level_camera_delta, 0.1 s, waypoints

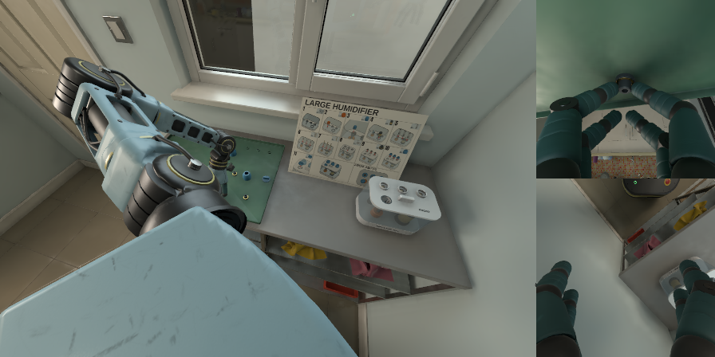R 423 271 -12, 0 100 0, -59 0 81, 112, tips 19 -66 131, 19 66 131, -19 66 131, -19 -66 131. L -212 573 352, -29 85 -44, 83 0 -55, 12, tips 19 13 131, 19 -15 131, -19 -12 131, -19 8 131. Base. Head 54 52. Camera 605, 0 79 61, 100 0 0

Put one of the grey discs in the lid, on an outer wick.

R500500499500500500500i500500500m500500500 L501501500500500501500t500501500i500500500m500504500r500496500 B500500500 E499500
